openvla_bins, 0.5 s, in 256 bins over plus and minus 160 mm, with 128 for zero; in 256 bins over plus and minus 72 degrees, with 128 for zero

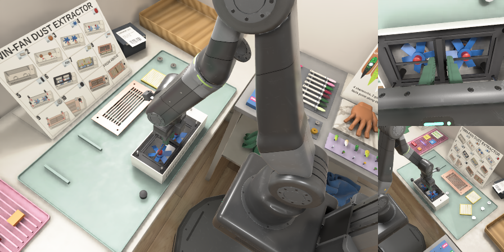R -67 39 843, -12 56 82, 52 -67 53, 20. Base. Camera 790, 12 -57 -82

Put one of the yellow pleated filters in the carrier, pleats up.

136 92 101 129 123 121 139 128 128 128
